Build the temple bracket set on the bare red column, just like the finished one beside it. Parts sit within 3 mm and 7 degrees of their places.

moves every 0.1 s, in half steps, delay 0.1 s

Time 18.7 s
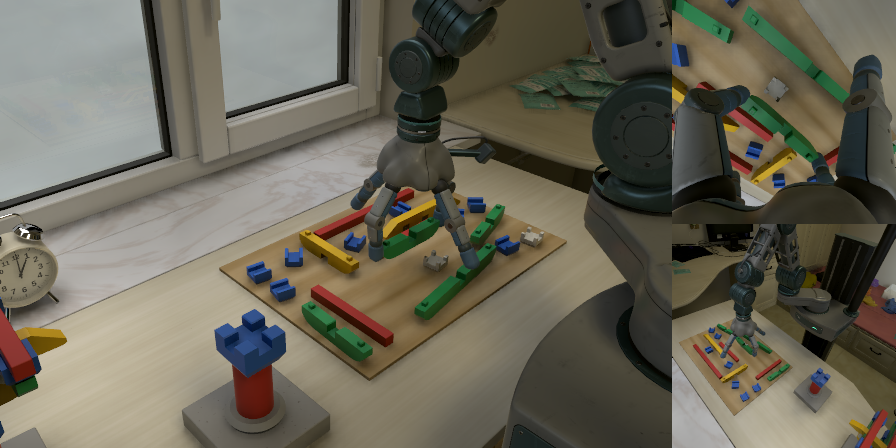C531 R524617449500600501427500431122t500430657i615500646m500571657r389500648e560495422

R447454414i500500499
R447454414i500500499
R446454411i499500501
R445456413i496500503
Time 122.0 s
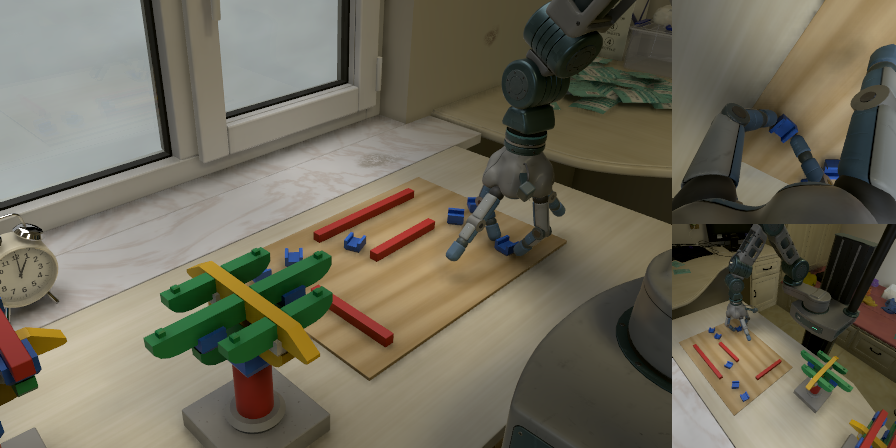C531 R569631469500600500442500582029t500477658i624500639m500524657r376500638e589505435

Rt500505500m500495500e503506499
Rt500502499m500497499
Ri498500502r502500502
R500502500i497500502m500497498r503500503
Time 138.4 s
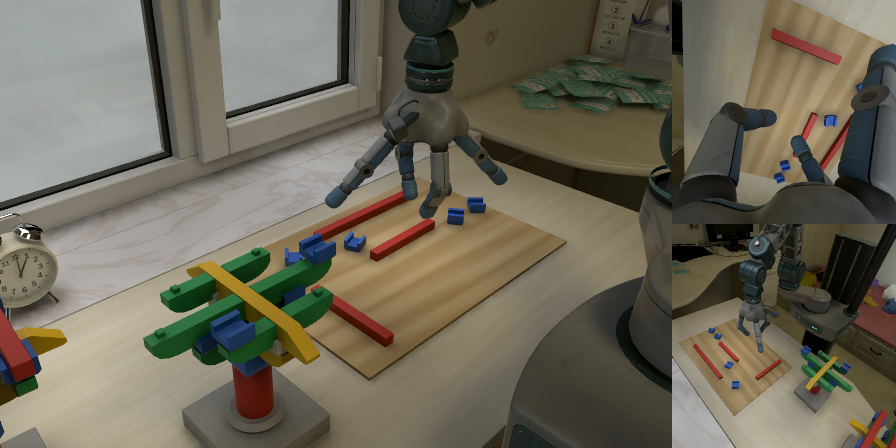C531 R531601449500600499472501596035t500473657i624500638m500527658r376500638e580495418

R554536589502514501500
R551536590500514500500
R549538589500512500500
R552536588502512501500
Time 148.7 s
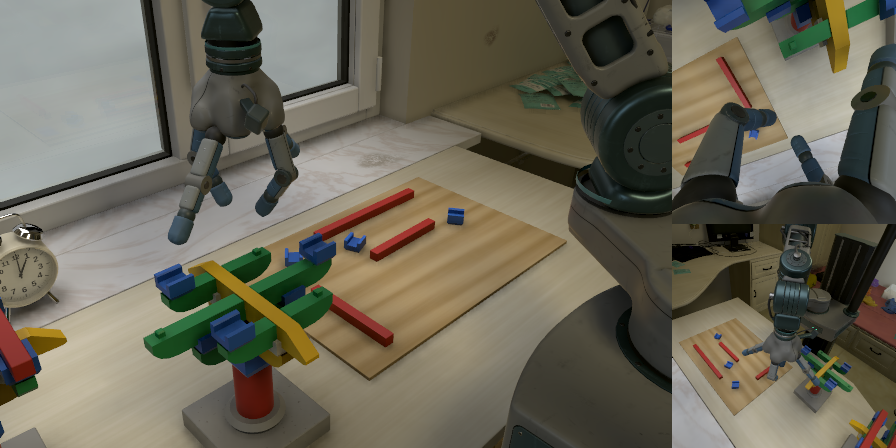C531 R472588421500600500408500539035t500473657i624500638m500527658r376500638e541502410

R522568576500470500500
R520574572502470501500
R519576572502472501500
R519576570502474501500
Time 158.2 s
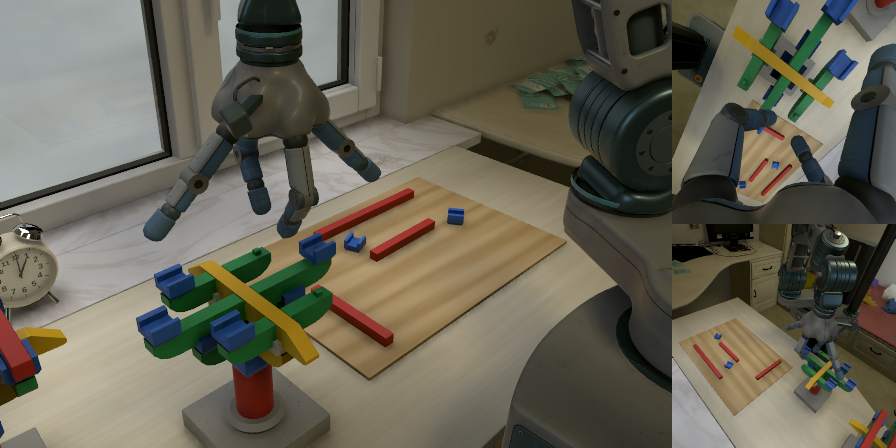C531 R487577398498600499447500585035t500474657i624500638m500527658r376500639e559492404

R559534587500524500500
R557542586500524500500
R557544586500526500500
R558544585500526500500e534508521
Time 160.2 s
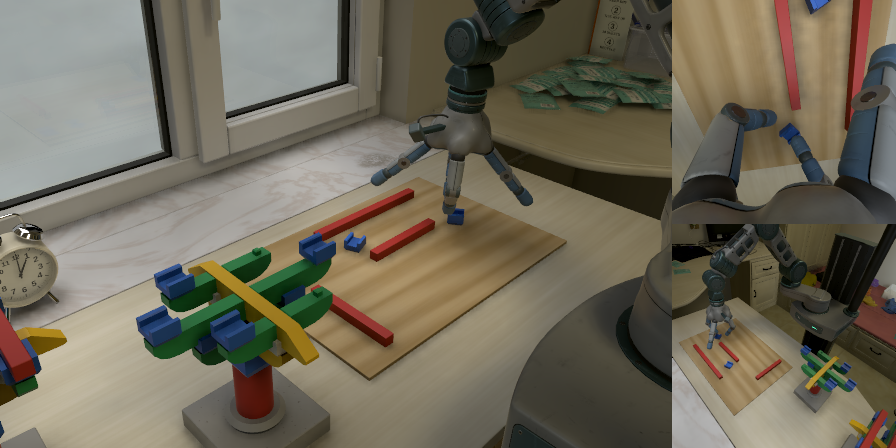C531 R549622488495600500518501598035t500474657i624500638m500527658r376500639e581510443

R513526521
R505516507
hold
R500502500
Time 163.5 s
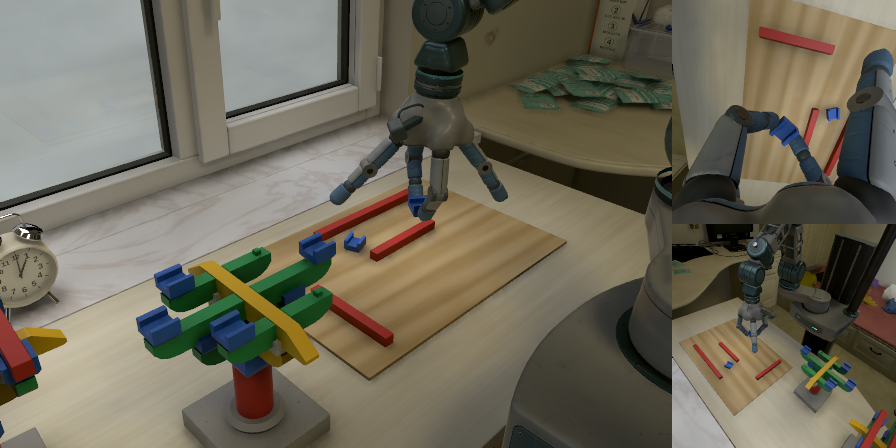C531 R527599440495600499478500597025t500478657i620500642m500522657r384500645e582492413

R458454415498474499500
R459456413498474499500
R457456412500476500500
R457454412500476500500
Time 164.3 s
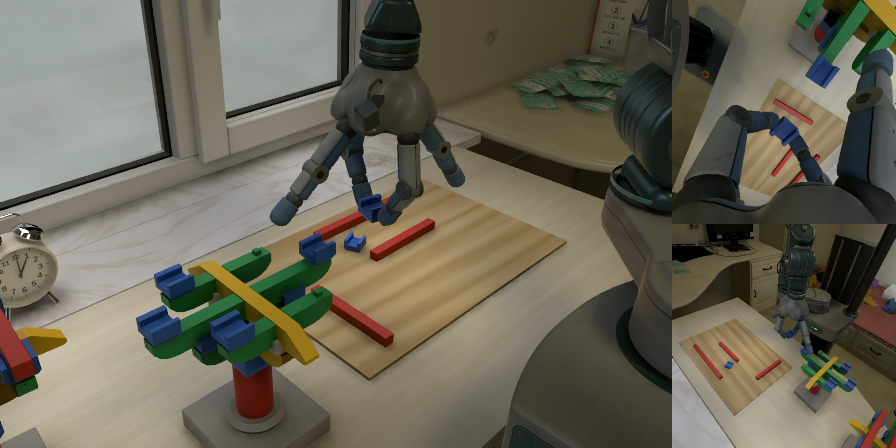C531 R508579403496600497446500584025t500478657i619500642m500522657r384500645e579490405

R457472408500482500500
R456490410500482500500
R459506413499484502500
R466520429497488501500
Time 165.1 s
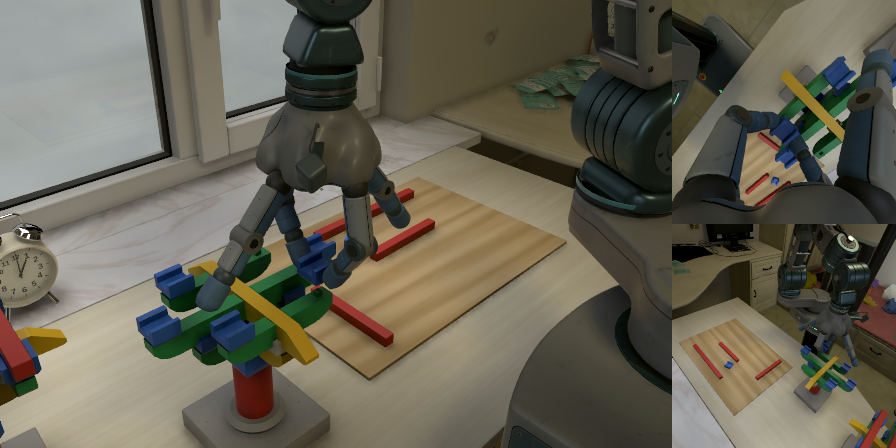C531 R495582375497600496432501573025t500478657i619500642m500522657r384500645e562492399

hold
hold
hold
hold
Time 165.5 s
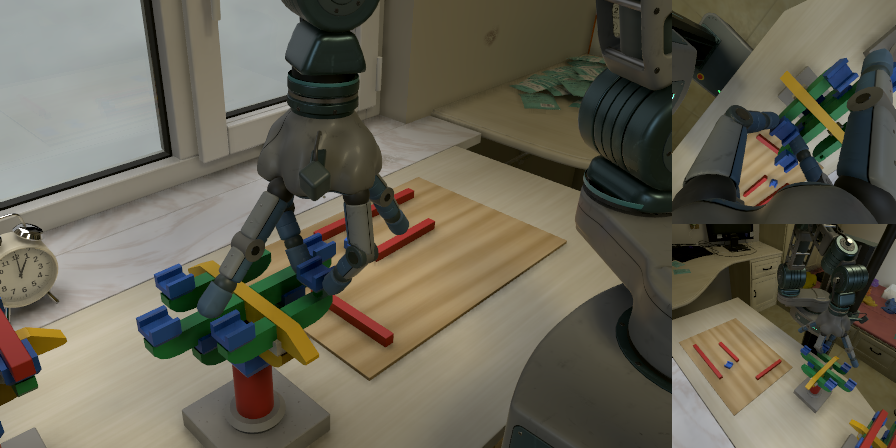C531 R495582376497600496431501573025t500478657i619500642m500522657r384500645e562492399

hold
R500504500
R502508501
R502512501
R500514500
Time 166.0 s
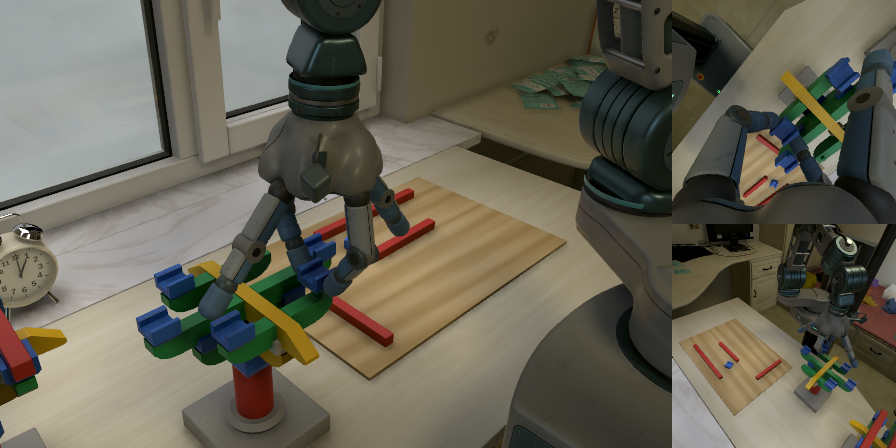C531 R495583376497600496431501573025t500478657i619500642m500522657r384500645e562492399

R500512500
R500510500
hold
hold
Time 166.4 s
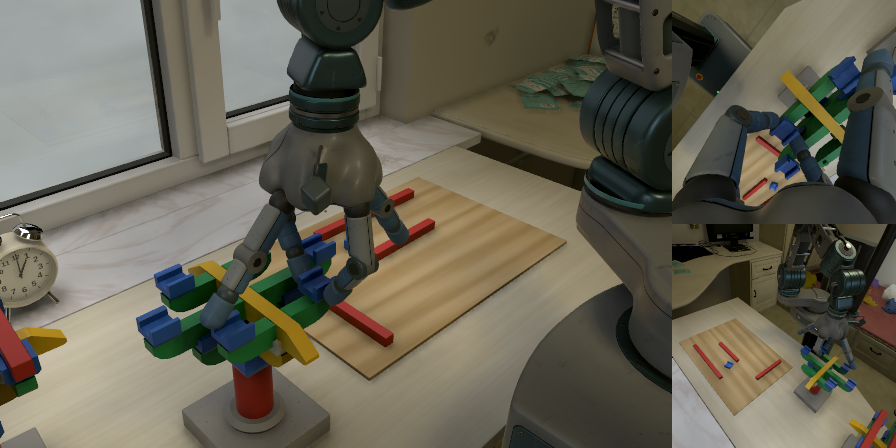C531 R495586376497600496431501573025t500478657i619500642m500522657r384500645e561493399

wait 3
Rm500499500
Rt500501500m500499500
Rt500498500m500502500
Rt500496500m500504500
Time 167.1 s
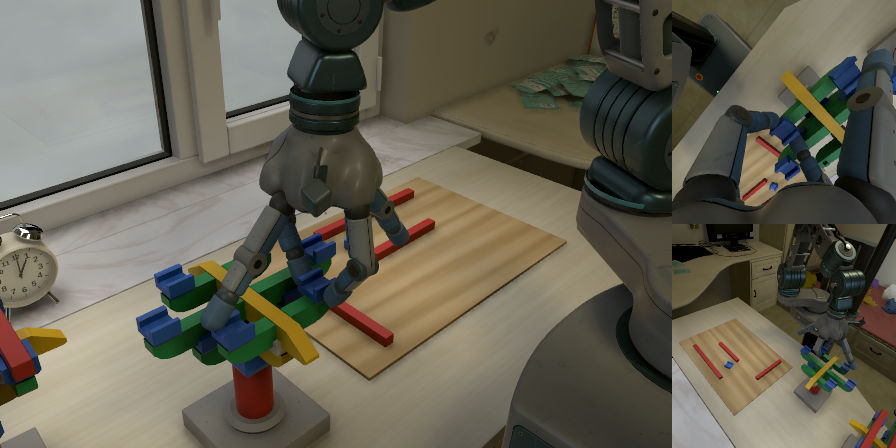C531 R495586376497600496431501573026t500478657i619500642m500523658r384500645e561493399

Rt500496500
Rt500497500i501500499m500502500r498500498
Ri503500497m500501500r495500496
Rr494500495
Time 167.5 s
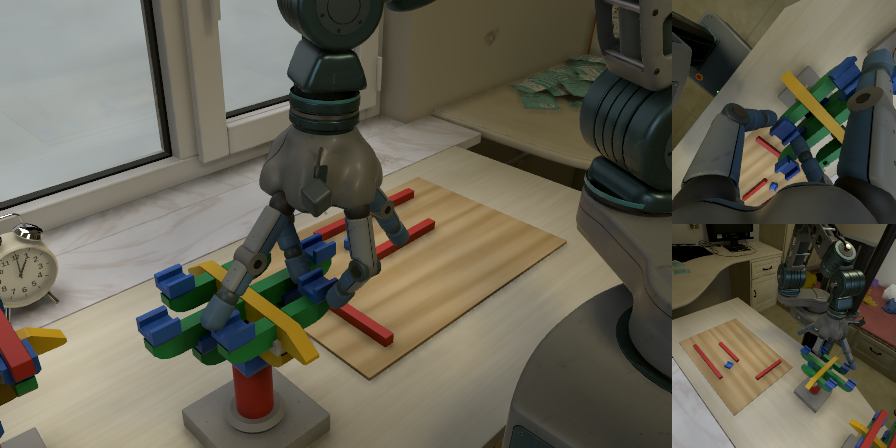C531 R495586376497600496431501573034t500474657i620500642m500526658r383500644e561493399

R500492500i503500497r494500495
R500480500i502500498
R502464513t500501500i502500498m500499500r497500497
R506448535500498500500
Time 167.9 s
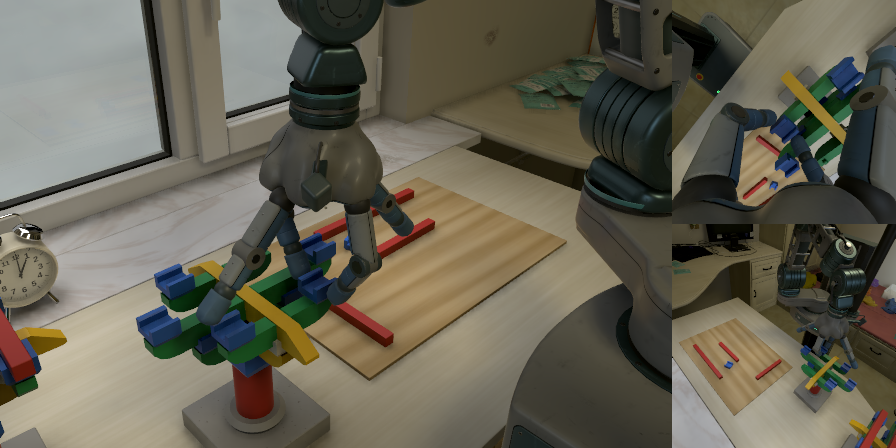C531 R496583376497600496431501573034t500473657i623500639m500527658r377500639e563492399

R508448564500496500500r499500499
R510468590501494498500
R511496604501492498500
R512520607503488499500
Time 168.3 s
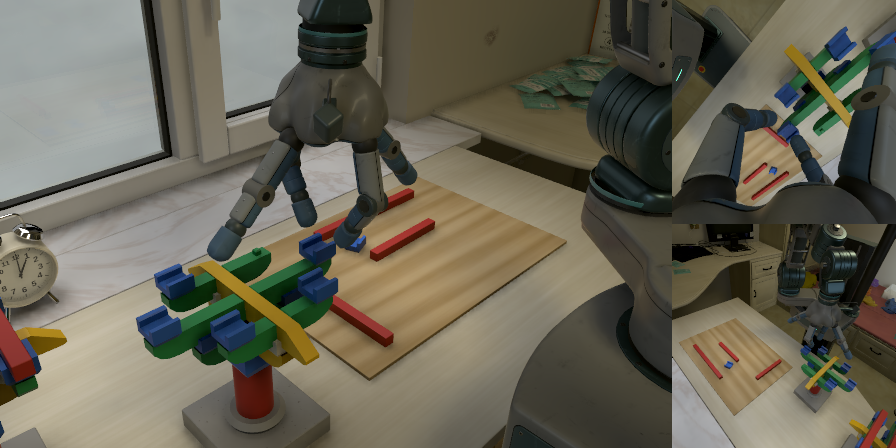C531 R497574391497600496429501570032t500474657i624500638m500526658r376500638e569491404

R512538603503486499500
R510552599503486499500
R509558596503486499500
R510560594503484499500
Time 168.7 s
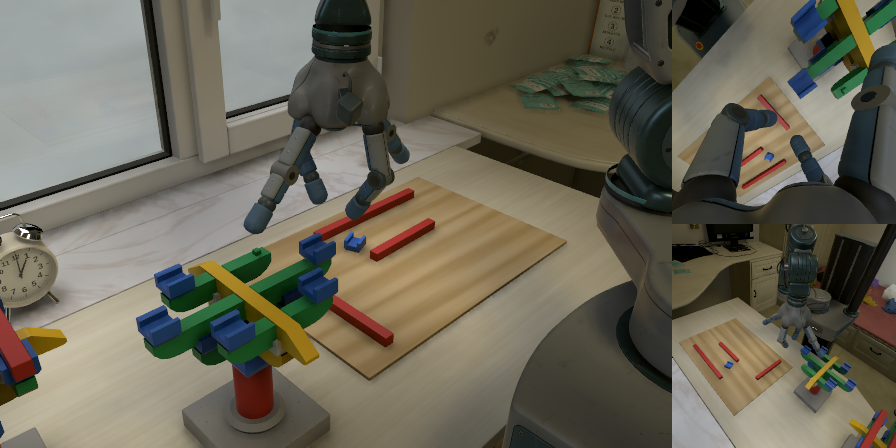C531 R500583413499600496422501562032t500474657i624500638m500526658r376500638e568493409

R512562591503484499500
R510564590504484500500
R510566590504486500500
R510566590503486499500
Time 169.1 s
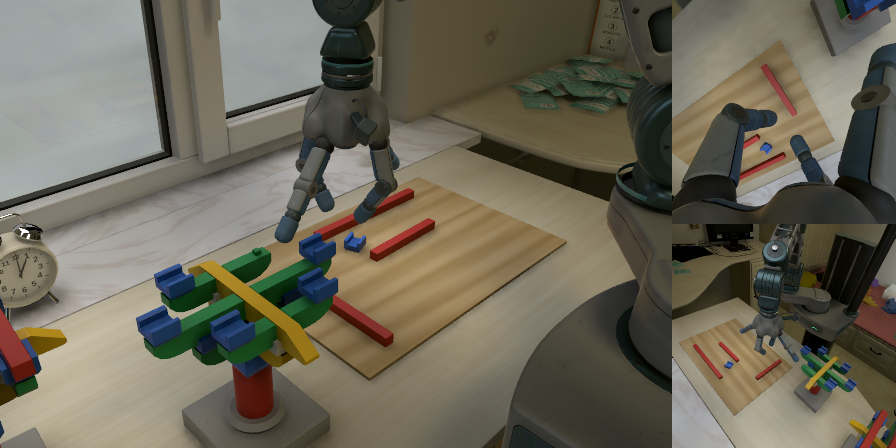C531 R502597433500600498415501552032t500474657i624500638m500526658r376500638e562497416

R510566590502488501500
R510566590502490501500e477542549
R509564587504490500500
R510564585504492500500
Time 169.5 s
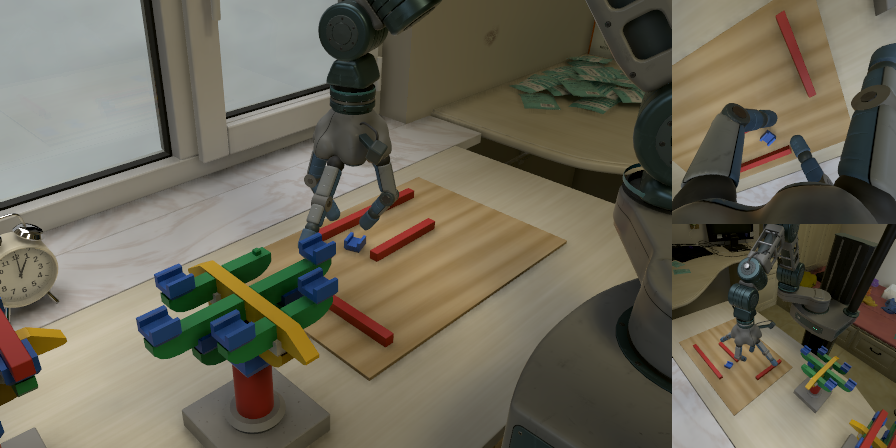C531 R504610450500600498411501545032t500474657i624500638m500526658r376500638e557503424

R508558577502494501500
R505550565
R503538545502498501500
R502528522
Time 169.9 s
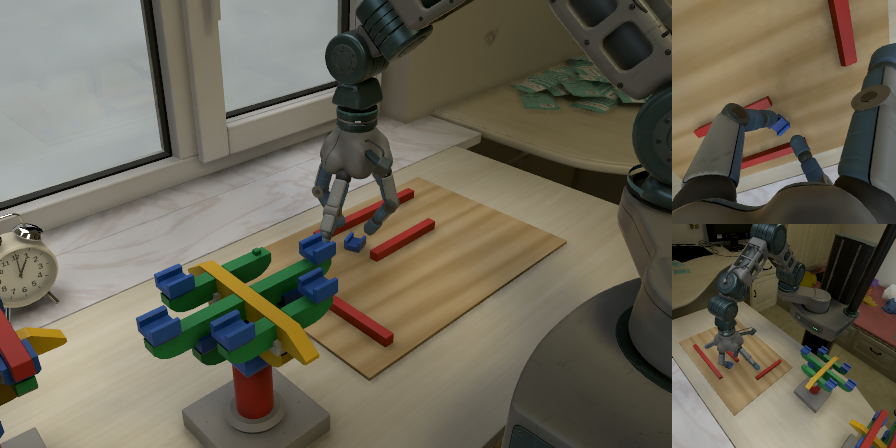C531 R507623468500600499409501541032t500474657i624500638m500526658r376500638e552514436

R501516507
hold
hold
hold
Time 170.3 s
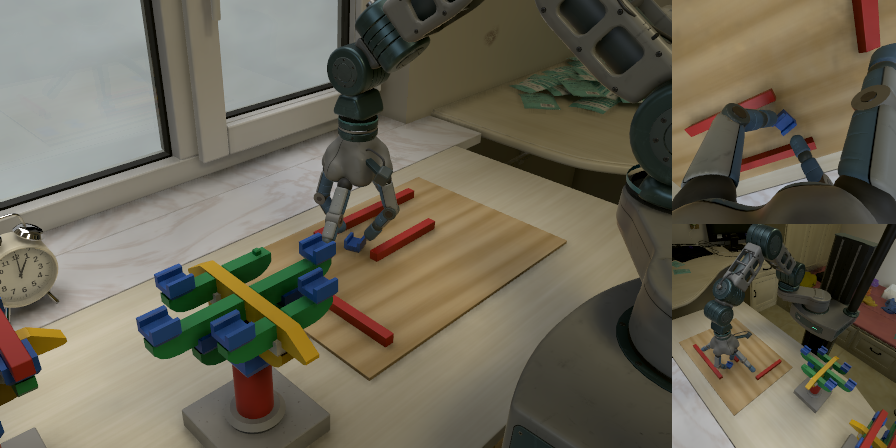C531 R507626470500600500409500541032t500474657i624500638m500526658r376500638e551515436

R500500500
hold
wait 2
R500506500
R500512500
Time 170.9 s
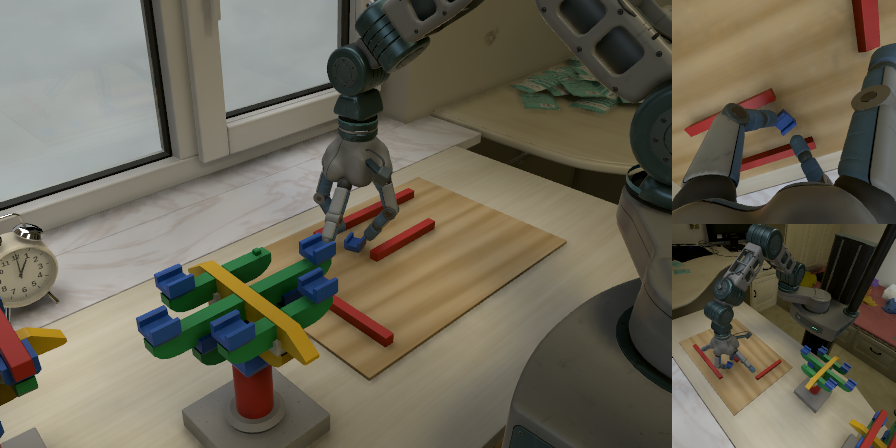C531 R507627470500600500409500541032t500474657i624500638m500526658r376500638e551515436

R500518500
R500520500t500505500m500495500
R500518500
R499510502t500505500m500495500
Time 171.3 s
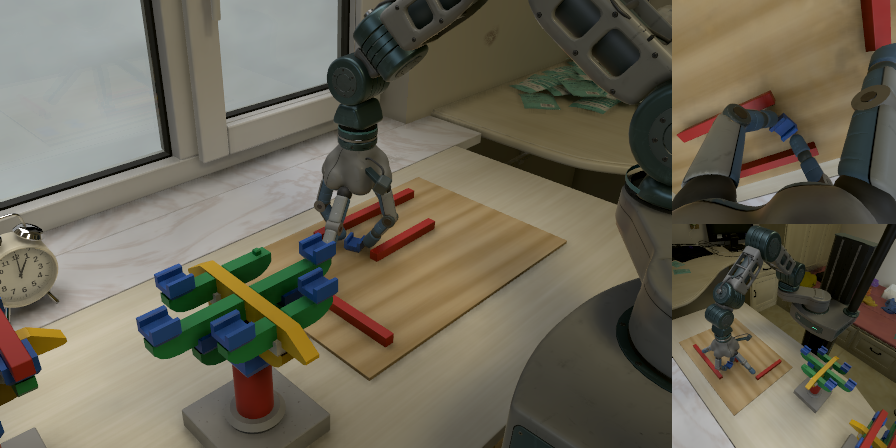C531 R507631470500600500409500541026t500478658i624500638m500523658r376500638e550517437

R500504500t500501499m500498499r501500501
Rt500501499i498500502m500497498r504500503
Ri497500503r505500505
Rt500502499i496500503m500496498r506500505
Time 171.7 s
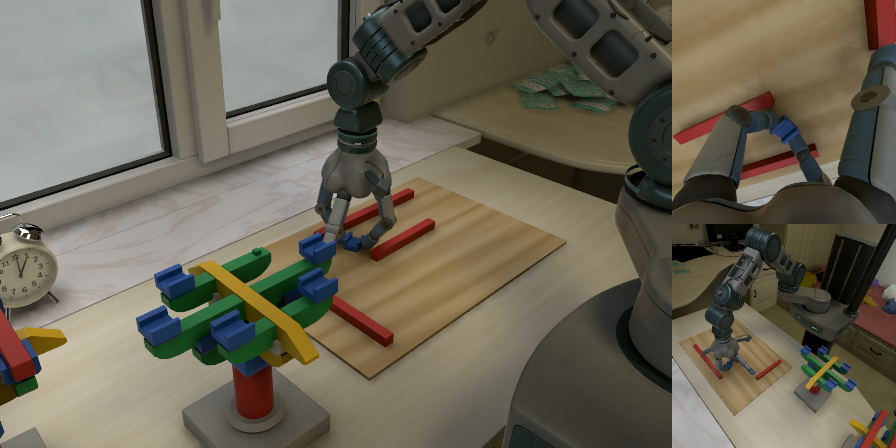C531 R507631470500600500409500541025t500478657i623500639m500522657r379500640e550517438

Rm500497499
R500490500i498500502
R499476497i496500503r502500501
R493458480
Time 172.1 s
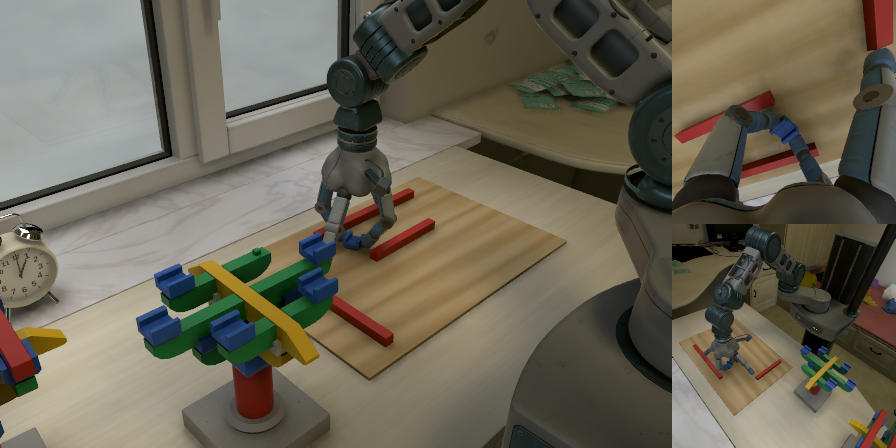C531 R507629469500600500409500541025t500478657i619500642m500522657r383500644e550516437

R485442460500502500500
R479434443500504500500
R475432434500506500500
R473430428498508499500
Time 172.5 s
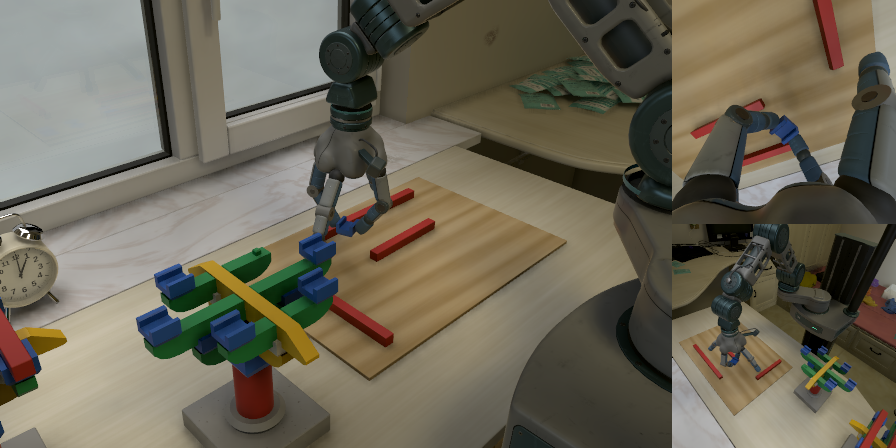C531 R503616459500600500410500543025t500478657i616500644m500522657r384500644e553507428

R473430428498510499500
R473430428498512499500e518474460
R473430428498512499500
R473430428500514500500
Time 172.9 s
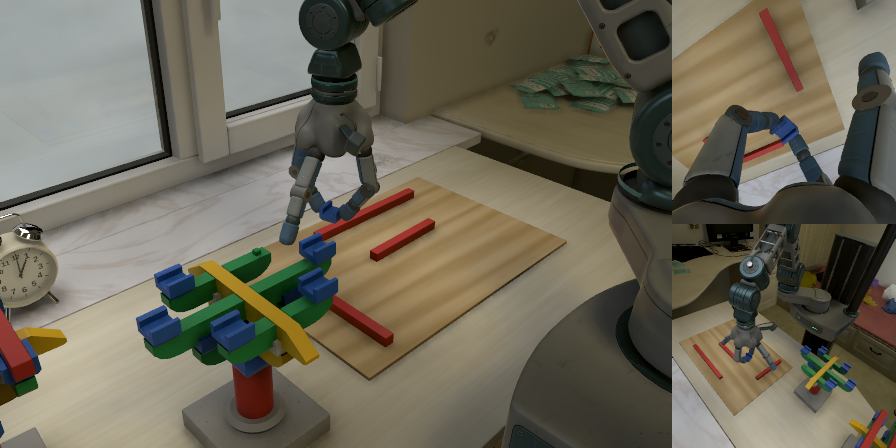C531 R498602445500600500413500550025t500478657i616500644m500522657r384500644e555502421

R472432427500514500500
R473432428498516499500
R472430430498516499500
R472432430498514499500
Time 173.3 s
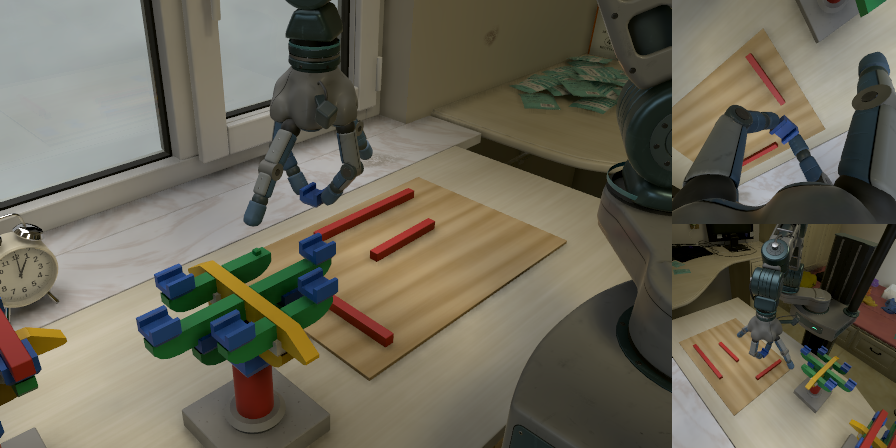C531 R491585428500600500421500561025t500478657i616500644m500522657r384500644e558496412

R473436426498514499500
R470452417500514500500
R467472411500514500500
R465492410498512499500
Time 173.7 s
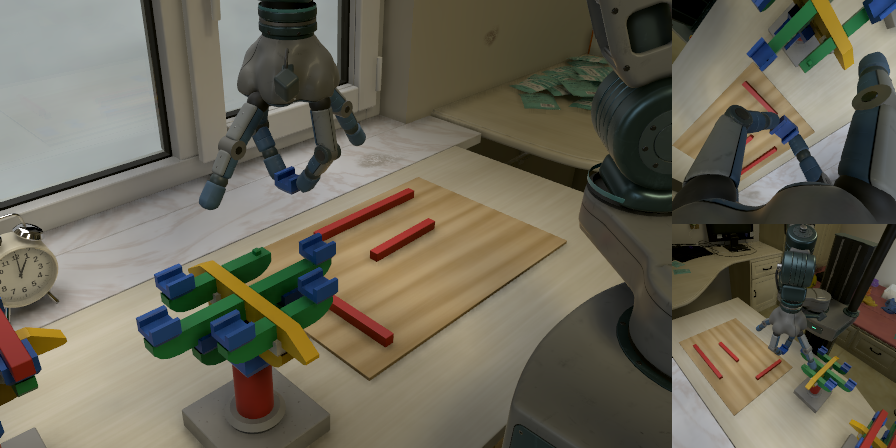C531 R484575410500600500428500569025t500478657i616500644m500522657r384500644e555494406

R468508414498510499500
R474522431500506500500
R482528449500504500500
R492528473
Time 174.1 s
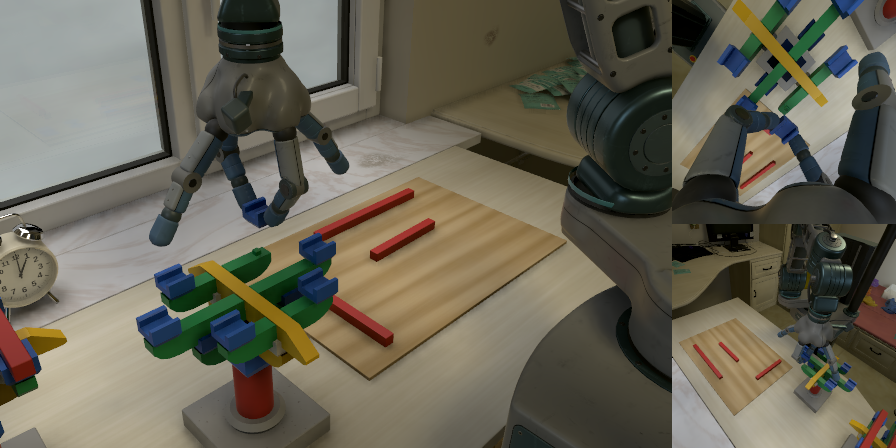C531 R479578395500600500432500573025t500478657i616500644m500522657r384500644e548495401

R495520488
R499510497
hold
hold
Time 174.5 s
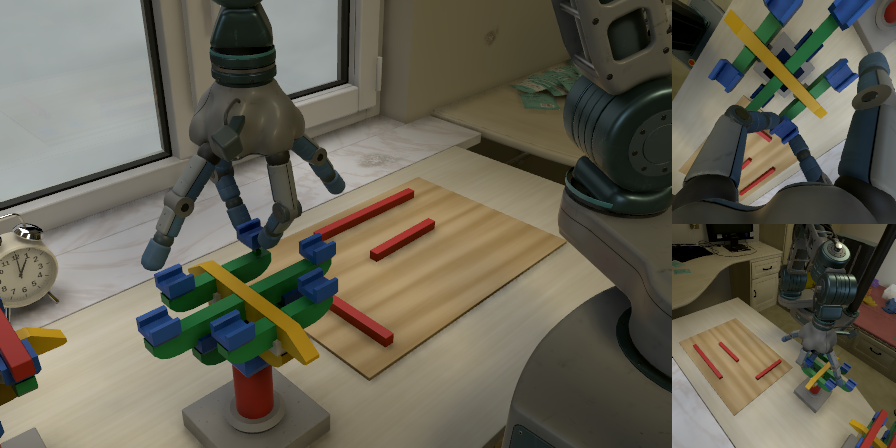C531 R478581393500600500432500573025t500478657i616500644m500522657r384500644e547496401

hold
hold
R499504502
R500510500
R502514501
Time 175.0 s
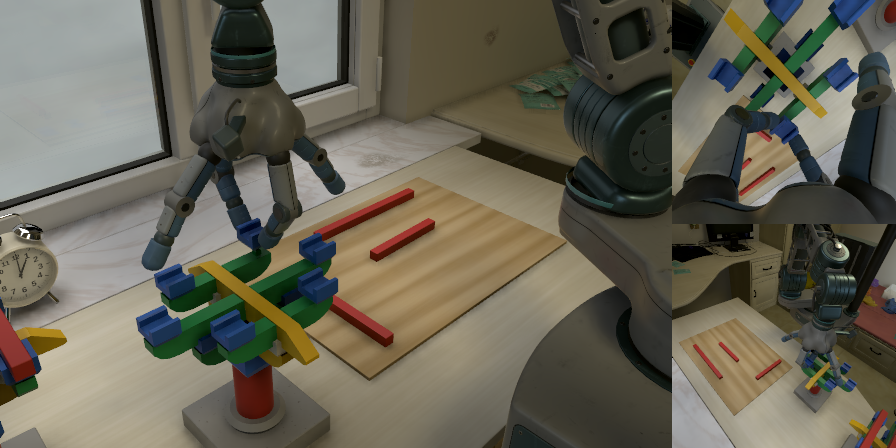C531 R478581393500600500432500573025t500478657i616500644m500522657r384500644e547496401

R502514501
R500512500
R500508500
R500504500
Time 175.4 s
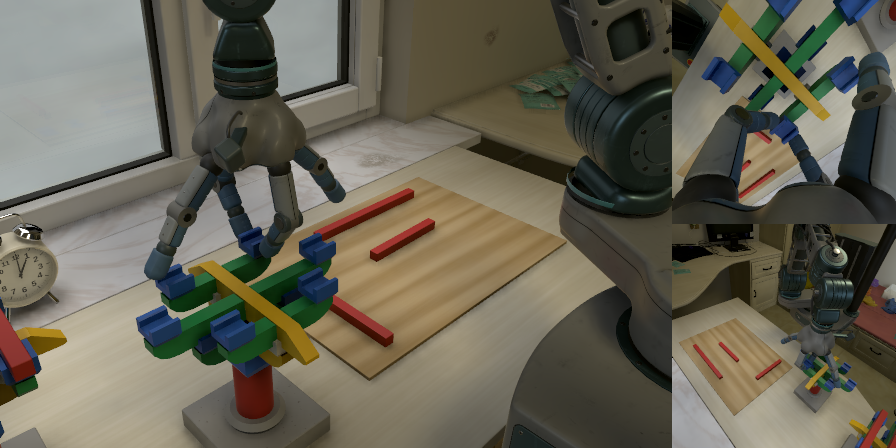C531 R478585394500600500432500573025t500478657i616500644m500522657r384500644e546496401

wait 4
Rt500501500m500498499
Rt500500499m500499500
Rt500498500m500502500
Rt500496500m500504500
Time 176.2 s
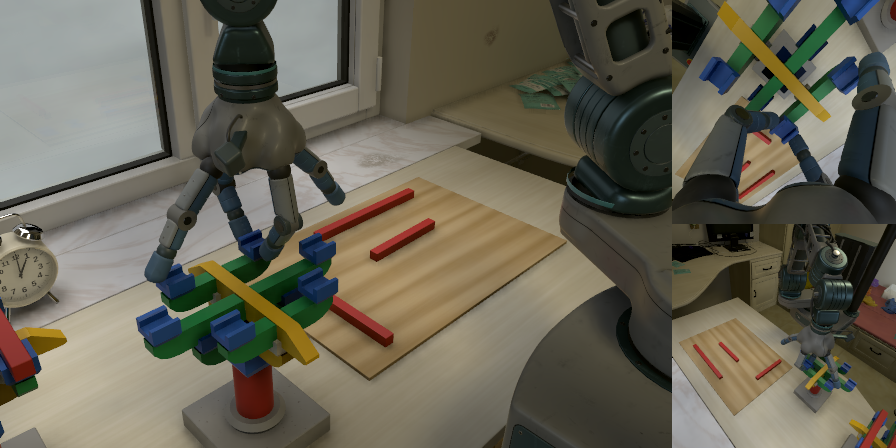C531 R478585394500600500432500573026t500478657i616500644m500523658r384500644e546496401

hold
Ri502500498r498500498
Rt500499500i505500496r495500496
Ri506500495m500501500
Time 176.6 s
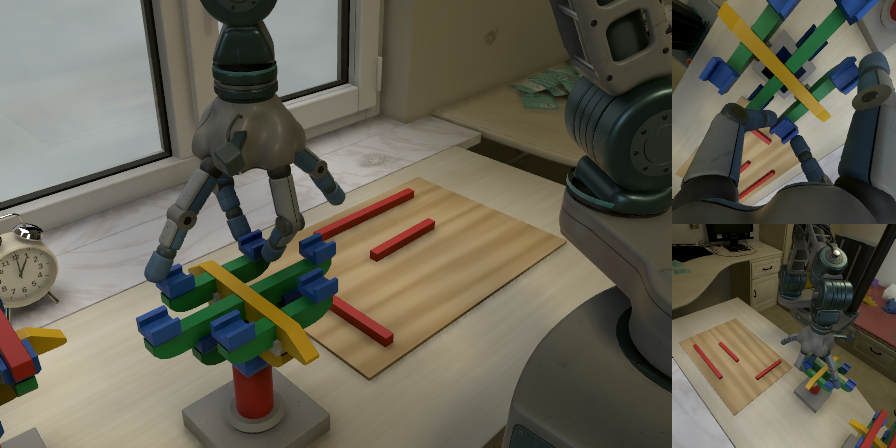C531 R478585394500600500432500573033t500474657i617500644m500526657r383500643e546496401

R500494500t500499500
R500480500i504500497r497500498
R508462511t500504500m500495500r496500497
R519448531
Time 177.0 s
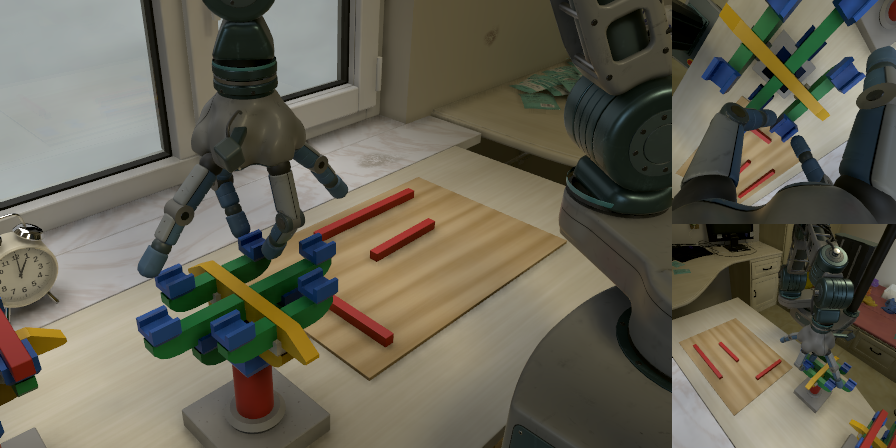C531 R478582394500600500432500573035t500473657i623500639m500527657r378500640e548495401

R534450558t500504500m500495500
R548468579m500497499r501500500
R555496590t500502500i498500502m500497499r503500503
R555522592500498500500t500501500i499500500r501500501
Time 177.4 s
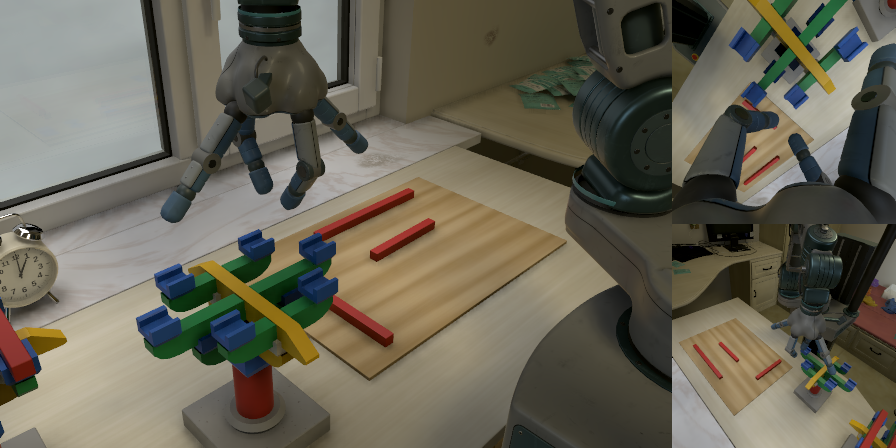C531 R486574407500600499432500573025t500478657i624500638m500521657r377500638e558493406

R552544588i498500502m500497499r503500502e536506526
R549558582i501500499m500501500r499500499e525510525
R548564579m500501501r498500498e519510524
R547566576500498500500
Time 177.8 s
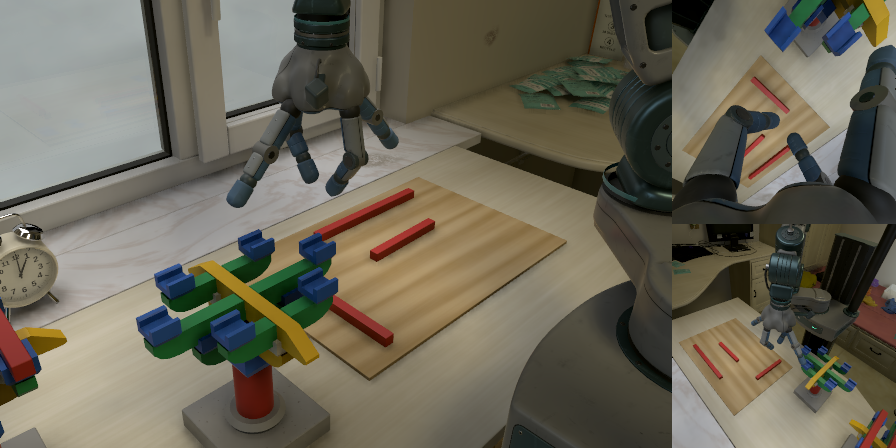C531 R498584425500600499431500572022t500479657i623500639m500520657r378500640e564494412

R549566577
R548566579
R546566578503500499500
R546566578
